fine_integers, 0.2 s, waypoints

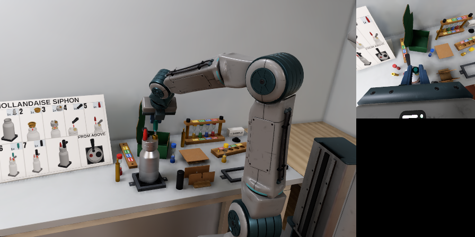R 276 -422 266, 1 -63 -78, -100 -2 1, 17. Base. Camera 405 579 689, -19 -91 -38, -98 18 7
27585,-42206,26594,18454,-18131,6466,1697,0,0,0

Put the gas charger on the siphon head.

27614,-42426,25888,18448,-18137,6468,1462,1,-1,0
